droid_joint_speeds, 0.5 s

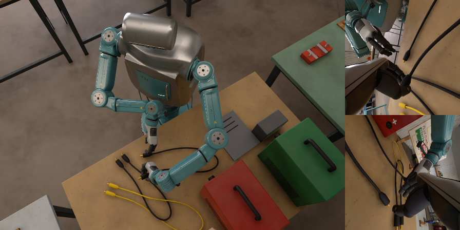R joints 67 -5 -87 105 9 -101 48, 427 107 91, 36 -27 -89, 77 62 13, 35, tips 15 22 124, 21 71 126, 4 72 125. L joints 81 39 -78 71 117 -73 -125, 562 170 77, 40 -31 -86, 73 68 9, 18, tips 18 -33 124, 21 -67 125, 4 -64 126. Torso joints 269. Base. Camera 714 409 1334, -37 -19 -91, -44 90 -1

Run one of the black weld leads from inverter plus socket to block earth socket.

[0.08, 0.02, 0.01, -0.23, 0.22, 0.18, 0.11, 0.63, 0.000, 0.000, 0.000, 0.000, 0.000, 0.000, 0.000, 0.000, 0.000, -0.10, 0.22, 0.07, 0.16, -0.04, 0.24, -0.13, 0.97, -0.001, -0.002, 0.000, 0.000, 0.003, 0.000, 0.000, 0.000, 0.000, -0.001, 0.000, 0.000, 0.000]
